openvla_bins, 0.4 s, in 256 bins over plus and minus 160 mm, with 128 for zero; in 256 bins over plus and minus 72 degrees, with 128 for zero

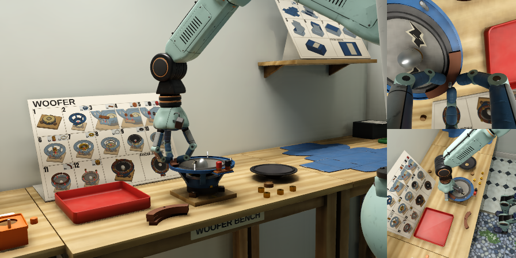R -56 88 1058, 3 99 14, -97 0 23, 21, tips 0 -20 133, 16 9 132, -15 9 133. Base. Camera 321, -3 -99 -14

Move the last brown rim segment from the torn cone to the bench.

128 128 128 128 128 128 4 128 131 127 125 126 126 131 126 126 128 128 128
